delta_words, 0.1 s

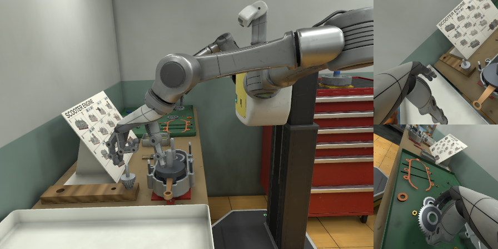R -75 398 1691, -2 100 -1, -58 -1 -82, 70, tips 11 4 134, 27 91 135, 6 90 135, -11 47 60. L -121 259 567, -1 100 0, 97 1 -25, 101, tips 9 7 134, 25 -110 136, 7 -109 135, -11 -43 71. Base. Camera 1243, -1 30 96, 100 4 0

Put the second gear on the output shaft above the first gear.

R up 27 near 51 ccw 3 close 15t502531497i498485499m500485497r500500500 L right 0 tipaway 0t500500500i500500500m500500500r500500500 B500500500
